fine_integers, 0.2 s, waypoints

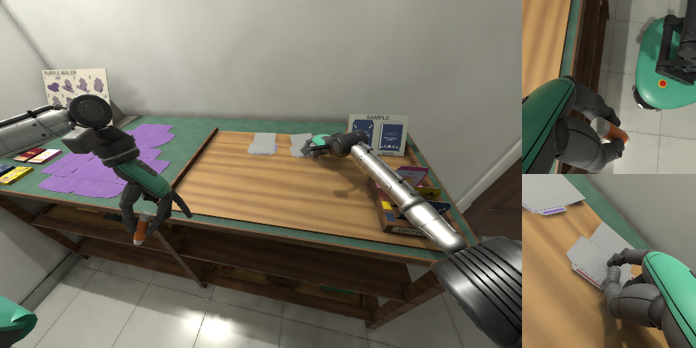R 757 35 769, 23 11 -97, 88 41 25, 0, tips 32 78 94, 29 110 121, 5 40 64, -10 37 58, -22 37 55. L 309 340 889, -58 21 -79, -47 71 53, 12, tips 16 -32 124, 21 -59 127, 4 -58 126, -20 -138 105, -20 -37 55. Base. Head 18 29. Camera 190 28 1204, 69 27 -67, 30 -95 -7
75695,3483,76934,15995,25241,3205,0,3232,7769,9420,2910,10979,12107,521,4013,6408,-975,3732,5846,-2203,3736,5459,30928,34030,88927,8760,-24144,-5654,1182,1556,-3156,12388,2114,-5914,12694,396,-5762,12568,-2023,-13795,10508,-2044,-3728,5468,0,0,0,3153,5109

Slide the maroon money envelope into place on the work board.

75659,3475,75998,15996,25238,3207,0,3224,7770,9413,2915,10937,12163,518,3979,6443,-978,3736,5840,-2171,3658,5497,30919,34041,88930,8761,-24146,-5652,0,1651,-4289,12070,2056,-5074,12390,409,-5292,12328,-2043,-13859,10443,-2017,-3670,5531,2,6,1,3147,5110
